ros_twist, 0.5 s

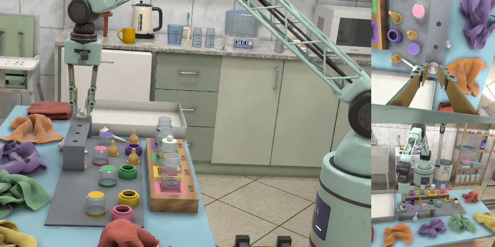R 913 -350 131, 0 0 -100, 100 0 0, 34. Base. Camera 732 1453 683, -10 -95 -31, -99 8 8

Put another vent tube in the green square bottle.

twist: {linear: {x: 0.000, y: 0.000, z: -0.001}, angular: {x: 0.00, y: 0.00, z: 0.00}}
gripper: {position: 0.013}
cmd_vel: {linear: {x: 0.000, y: 0.000}, angular: {z: 0.000}}
